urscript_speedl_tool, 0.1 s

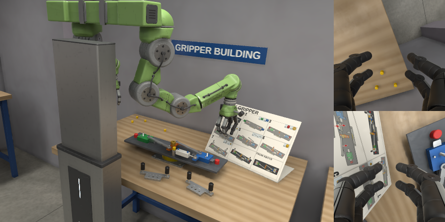R 322 523 1261, 0 100 0, -80 0 -59, 23, tips 19 -19 147, 18 19 147, -18 19 147, -18 -19 146. L -333 523 1708, 0 100 0, -55 0 84, 61, tips 18 38 147, 18 -39 147, -18 -39 147, -18 38 147. Base. Camera 1534, 1 32 95, 100 -4 0

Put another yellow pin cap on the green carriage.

speedl(in_tool([-0.001, -0.003, 0.002, 0.00, 0.00, 0.00]), a=5) # right
rq_move(208) # right
set_thumb([0.000, 0.000, 0.000]) # right
set_index([0.000, 0.000, 0.000]) # right
set_middle([0.000, 0.000, 0.000]) # right
set_ring([0.000, 0.000, 0.000]) # right
speedl(in_tool([-0.215, 0.022, 0.004, 0.01, 0.01, 0.13]), a=5) # left
rq_move(175) # left
set_thumb([0.000, -0.031, 0.000]) # left
set_index([0.000, 0.027, 0.000]) # left
set_middle([0.000, 0.025, 0.000]) # left
set_ring([0.000, -0.027, 0.000]) # left
set_base([0.000, 0.000, 0.00])
